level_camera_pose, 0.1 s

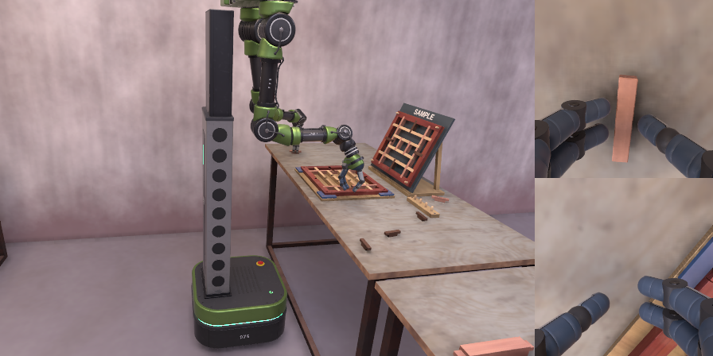R 397 602 1570, 0 100 0, -80 0 61, 22, tips 0 -20 145, 12 20 147, -12 19 146. L 212 662 2352, 0 100 0, 4 0 100, 22, tips 0 20 145, 12 -19 147, -12 -19 147. Base. Camera 677, 2 34 94, 100 -5 0
R599651642500600500420500561022t500500500i500500500m500500500 L553666838500600500504500600022t500500500i500500500m500500500 B500500500

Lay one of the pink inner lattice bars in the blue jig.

L553667838500600500504500600022t500500501
